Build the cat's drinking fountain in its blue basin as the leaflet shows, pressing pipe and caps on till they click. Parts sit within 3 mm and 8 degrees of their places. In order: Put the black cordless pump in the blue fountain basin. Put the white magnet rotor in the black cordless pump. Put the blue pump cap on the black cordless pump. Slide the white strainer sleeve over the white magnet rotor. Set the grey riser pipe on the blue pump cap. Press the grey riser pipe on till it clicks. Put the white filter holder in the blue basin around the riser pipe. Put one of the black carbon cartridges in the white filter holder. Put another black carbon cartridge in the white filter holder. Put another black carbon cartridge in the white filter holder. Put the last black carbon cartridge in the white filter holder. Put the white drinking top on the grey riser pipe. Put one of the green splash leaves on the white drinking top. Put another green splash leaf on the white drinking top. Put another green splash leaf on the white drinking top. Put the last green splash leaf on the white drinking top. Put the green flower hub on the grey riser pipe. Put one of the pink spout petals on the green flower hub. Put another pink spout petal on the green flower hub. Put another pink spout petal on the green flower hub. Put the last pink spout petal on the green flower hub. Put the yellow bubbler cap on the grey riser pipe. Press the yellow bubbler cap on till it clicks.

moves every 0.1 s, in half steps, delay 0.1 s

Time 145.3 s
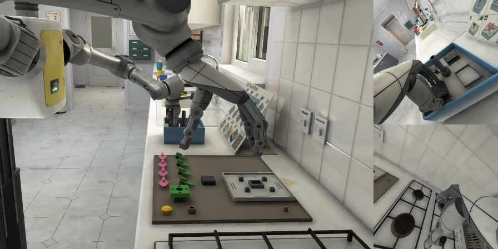C515 R515543389500600500600500492104t509490633i525612635m506613635r489613631e409479360 L488599626499600502509502400042t514477634i526419636m508419636r489453560e421534652

Lt498514500i500490500m499490499r500503506
Lt497518500i500490500m500491500r500503507
Lt497520500i500495500m500495500r500502507
Lt497520499
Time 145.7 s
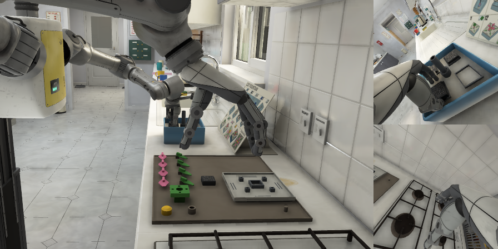C515 R515542389500600500600500492104t509490633i525612635m506613635r489613631e409479360 L488599627499600502509502400056t513481634i526409636m507409636r489456567e421534652

Lt497521498r500500503
Lt497521498
Lt497522498
Lt497522498
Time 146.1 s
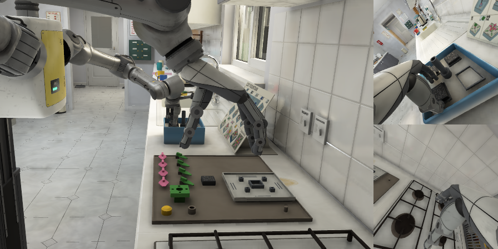C515 R515542389500600500600500492104t509490633i525612635m506613635r489613631e409479360 L488599628499600501510501401060t513485634i526408636m507408636r489457571e421534652

Lt497522498
L498500488t497521497
L498498488t497520497
L498498488
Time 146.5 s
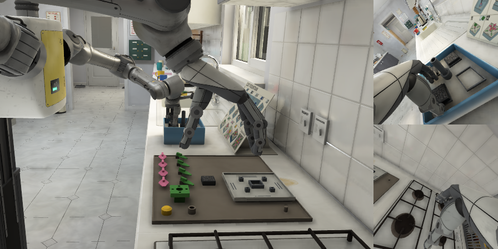C515 R515542389500600500600500492104t509490633i525612635m506613635r489613631e409479360 L488599628499600501510501400066t512490634i526408636m507408636r489457571e421534652

L498492488t498517497
L498474488t498514497e512476502
L500450488t498511497e518450505
L503424478500506500500e523422505
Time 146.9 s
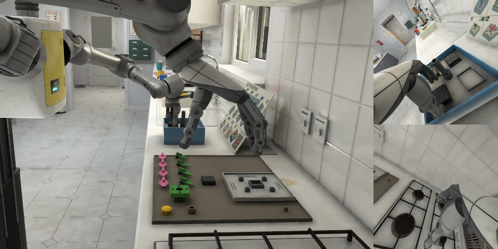C515 R515542389500600500600500492104t509490633i525612635m506613635r489613631e409479359 L487595627499600501509502400068t512493633i526408636m507408636r489457571e422529653

L507408465500514500500e530408500
L516428434500526500500t501493502e551410485
L524460402500538500500t501489503e572442466
L531488385500544502500e575488456
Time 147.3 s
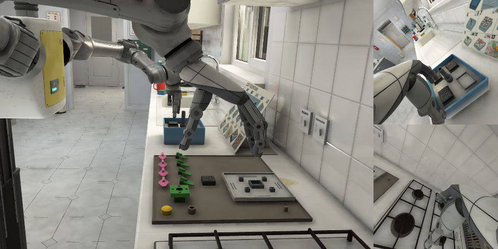C515 R515543388500600500600500491104t509490633i525612635m506613635r489613631e409480359 L491580615500600502495502400073t511497632i526408636m507408636r489456571e432512650

L531504381498546502500t501495501e569518453
L531516381498548500500e568532447
L529522381498548500500e567532443
L529524381498546500500e565528439
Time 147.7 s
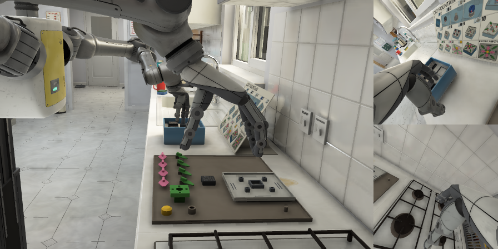C515 R516543388500600500600500492104t509490633i525612635m506613635r489613631e409479360 L498582590499600502461502408066t512490634i526408636m507408636r489456571e447517639

L529524383498546500500
L531524383498546498500
L531524383498546498500e552524433
L531524383496546499500e549518430
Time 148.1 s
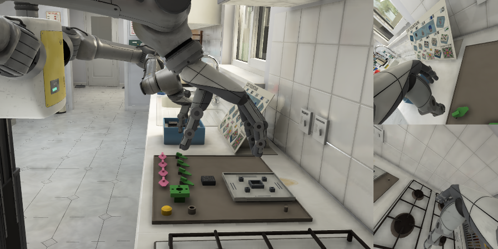C515 R515543388500600500600500491104t509490633i525612635m506613635r489613631e409479360 L505587564500600502433501426066t512490634i526408636m507408636r489456571e460522625

L531524383496546499500e545516430
L531524383496546499500e541516427
L531524383498546498500e537516427
L531526383498548498500e529528427
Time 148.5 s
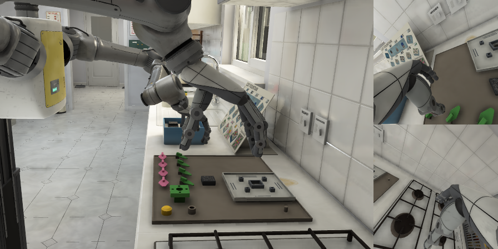C515 R515543388500600500600500491104t509490633i525612635m506613635r489613631e409479360 L512593539499600502412500452066t512490634i526408636m507408636r489456571e469525609

L531528385496546499500
L528534393496544499500
L523538408496538497500
L517538438496524497500e509522455
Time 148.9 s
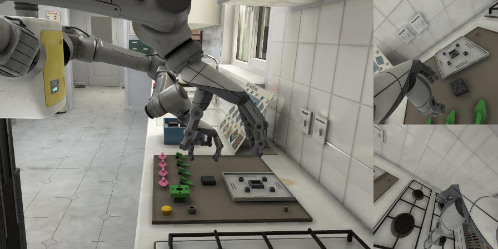C515 R515543388500600500600500491104t509490633i525612635m506613635r489613631e409479360 L519600515499600502401499484066t512490634i526408636m507408636r489456571e474531594

L509534467496510497500e504516470
L503520490e500514486
Le499508496
L497500504498500500500
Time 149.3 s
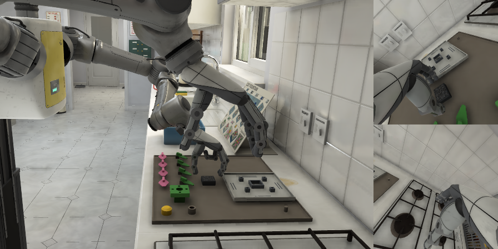C515 R515543388500600500600500492104t509490633i525612635m506613635r489613631e409479360 L521606508500600501400500491066t512490634i526408636m507408636r489456571e474533590

hold
Le496514499
L498498500e486544502
L498498500e471580502
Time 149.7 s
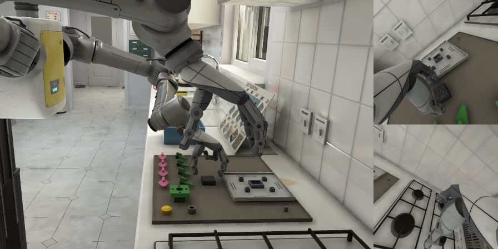C515 R515543388500600500600500492104t509490633i525612635m506613635r489613631e409479360 L521606508500600500400500491066t512490634i526408636m507408636r489456571e473537591

Le460600496
Le453602489
Le451598479
L498500502e448596470
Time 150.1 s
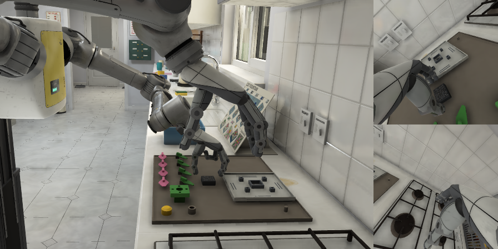C515 R515543388500600500600500492104t509490633i525612635m506613635r489613631e409479360 L521606508499600500400499491066t512490634i526408636m507408636r489457571e463557589

L498500500500500498500e447590462
Le451574461
hold
hold
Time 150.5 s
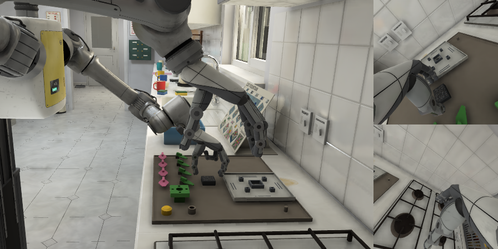C515 R515543388500600500600500491104t509490633i525612635m506613635r489613631e409479360 L521606508499600500400499491066t512490634i526408636m507408636r489457571e454572583

L497498504
hold
hold
L498508502t500497500i500503500m500504500
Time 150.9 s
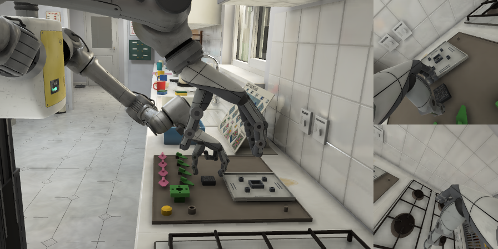C515 R515543388500600500600500492104t509490633i525612635m506613635r489613631e409479360 L521606508500600500400500491066t512490634i526408636m507408636r489457571e454572583

L500518502t501494500i500507500m500507500
L499522504t501491500i500509500m500510500
L497520504t502490500i500510500m500511499
L498514502t502490500i500505500m500506499
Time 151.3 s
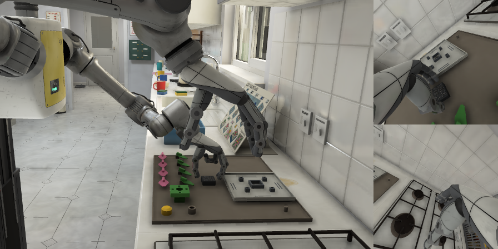C515 R515543388500600500600500492104t509490633i525612635m506613635r489613631e409479360 L521610508500600501400500491050t513483634i526417636m507417636r489457571e453573583

L498508502t500497500i500506500m500505500
L498504502t500496499i499504499m500503499
Lt501480496i499511498m500511497r500500498
Lt503465489i498517495m499517494r500500497
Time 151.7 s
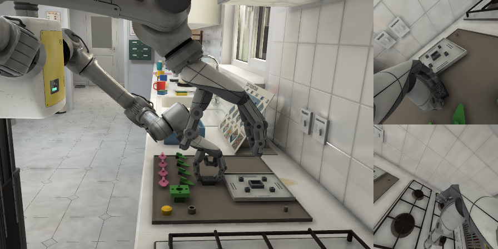C515 R515543388500600500600500492104t509490633i525612635m506613635r489613631e409479360 L521612508500600501400500491040t514479634i526422635m507422635r489457571e453574583

Lt504462486i498519494m499518493r500500497
Lt504461486i498521494m499520493r500500497
Lt504463487i498521495r500500497
L497496504t503466489i498519496m500518494r500500497
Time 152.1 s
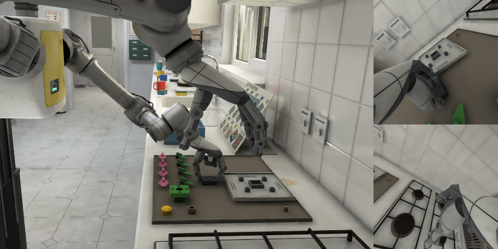C515 R515543388500600500600500492104t509490633i525612635m506613635r489613631e409479360 L521612508500600501400500491038t514476634i526423635m506423635r489456567e453574583

L497476508500498500500t502470491i498517496m500516495r500499497
L497456520500494500500t502475493i498514497m500513496r500499497
L494444554500480500500t501481495i499511497m499510497r500499497
L491444590502464502500t500485497i499509498m499509498
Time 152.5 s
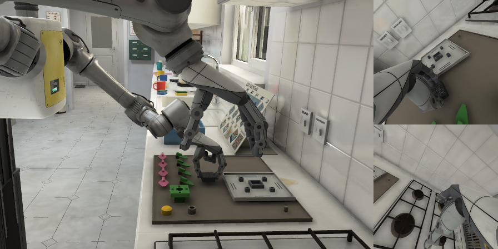C515 R516543388500600500600500492104t509490633i525612635m506613635r489613631e409479360 L521606511500600500401500488038t514477634i526423635m507423635r489455563e453573586

L490454612501456504500t500486497i499507498m499508498r500499498
L488464624503454505500t501482497i499508499m500509498e486500540
L488472628503452505500t501477495i499510498m500510497r500498499e485500544
L489476630503450505500t502472493i499513497m499513496e484500542
